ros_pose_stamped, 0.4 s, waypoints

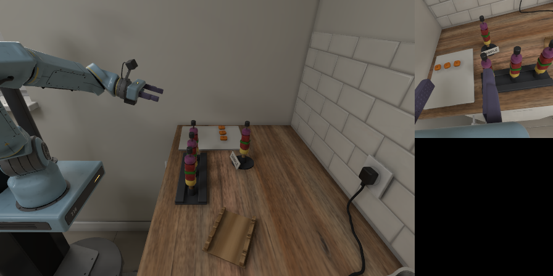R 495 100 275, 95 0 -31, 1 -100 0, 72. Camera 668 -561 503, 0 87 -50, 100 0 1
pose: {position: {x: 0.4947, y: 0.1003, z: 0.2746}, orientation: {x: -0.808, y: -0.003, z: -0.589, w: 0.001}}
gripper: {position: 0.0720}

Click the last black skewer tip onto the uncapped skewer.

finished: true
